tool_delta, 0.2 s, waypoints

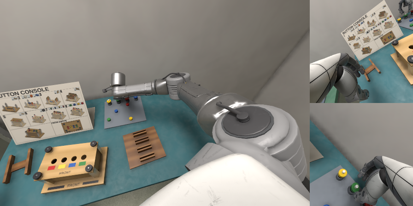R -265 641 659, 0 100 0, -49 0 87, 39, tips 14 22 134, 26 78 136, 6 77 136, -11 43 71. L -630 523 75, 0 100 0, 39 0 -92, 44, tips 14 -20 134, 25 -80 135, 6 -81 135, -10 -43 71. Base. Head -38 47. Camera 1516, 0 73 68, 100 0 0

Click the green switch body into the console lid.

R500500517500500500491t501504500i500494500m500494500r500500499 L500500500t500500500r500500500 B500500500 E501500
